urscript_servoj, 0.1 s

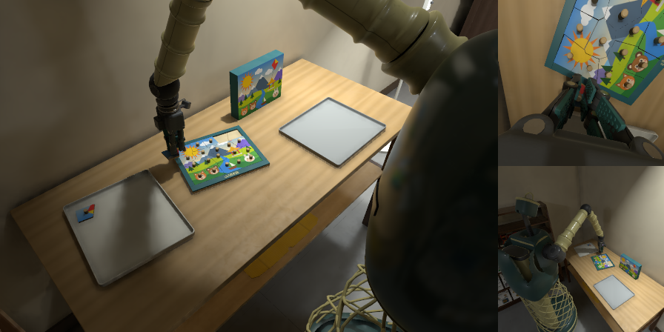R joints 121 5 -8 93 11 -28 110, 779 -338 85, 0 0 -100, -80 60 0, 11. Torso joints 703. Base. Camera 307 462 859, 19 -69 -69, -96 -27 0
servoj([2.1067, 0.0806, -0.1439, 1.6302, 0.1852, -0.4849, 1.9124])
rq_move(231)
set_torso([0.703])
set_base([0.000, 0.000, 0.0000])

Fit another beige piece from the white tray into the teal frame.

servoj([2.1318, 0.1532, -0.1710, 1.6895, 0.1595, -0.4424, 1.8636])
rq_move(255)
set_base([0.000, 0.000, -0.0005])
